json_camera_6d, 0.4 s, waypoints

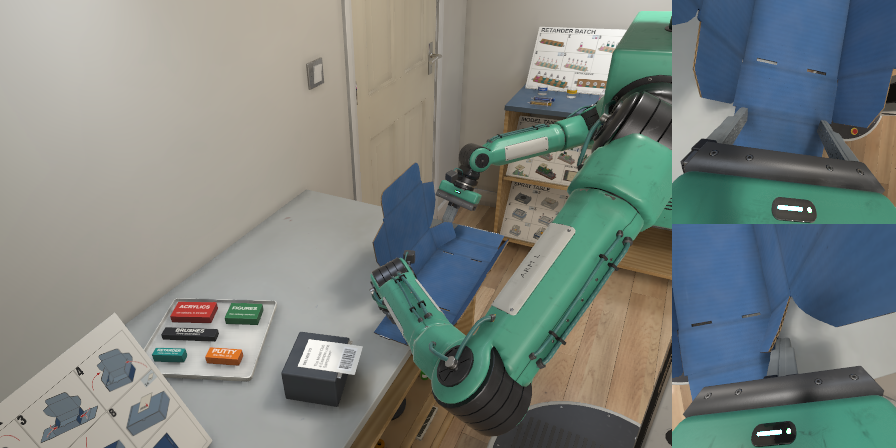R 307 8 1467, -36 91 22, -81 -42 41, 0. L 176 222 1182, 30 54 79, 85 22 -48, 104. Base. Camera 1649, -7 -85 -52
{"right": {"position": [0.307, 0.008, 1.467], "rotation": [-0.468, 0.034, -0.883, -0.809, -0.418, 0.412], "gripper": 0.000}, "left": {"position": [0.176, 0.222, 1.182], "rotation": [0.431, -0.814, 0.388, 0.850, 0.222, -0.479], "gripper": 0.104}, "base": [0.000, 0.000, 0.000]}

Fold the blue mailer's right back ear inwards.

{"right": {"position": [0.312, 0.025, 1.412], "rotation": [-0.488, 0.138, -0.862, -0.806, -0.451, 0.385], "gripper": 0.000}, "left": {"position": [0.178, 0.234, 1.189], "rotation": [0.436, -0.807, 0.398, 0.853, 0.229, -0.470], "gripper": 0.104}, "base": [0.000, 0.000, 0.000]}
